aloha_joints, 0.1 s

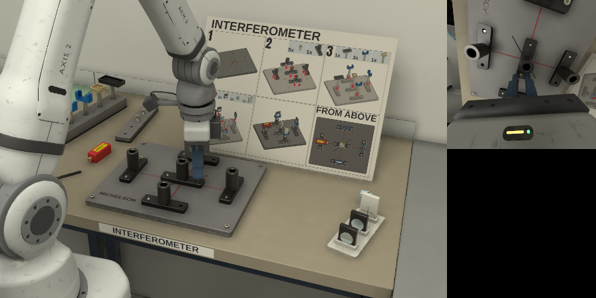R joints 19 23 124 0 32 55, 461 -136 50, 0 0 -100, 96 28 0, 14. Torso joints 491. Base. Camera -489 -426 670, 84 21 -50, 25 -97 1
[0.327, 0.400, 2.172, -0.005, 0.563, 0.966, 0.12, 0.491, 0.000, 0.000, 0.000]

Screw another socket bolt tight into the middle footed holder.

[0.330, 0.401, 2.172, 0.002, 0.563, 0.434, 0.12, 0.491, 0.000, 0.000, 0.000]
